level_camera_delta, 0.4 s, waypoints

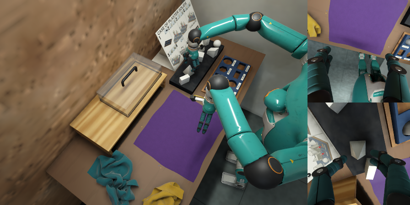R 191 1006 864, 0 100 -1, 59 0 -81, 56, tips 0 -37 146, 12 36 147, -12 35 147. L 200 824 419, 0 100 0, 35 0 94, 126, tips 0 75 145, 12 -74 147, -12 -74 147. Base. Camera 1121, -3 86 51, 100 4 0

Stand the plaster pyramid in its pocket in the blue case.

R500533500501500501501t500499500i500500500m500501500 L500500500 B500500500
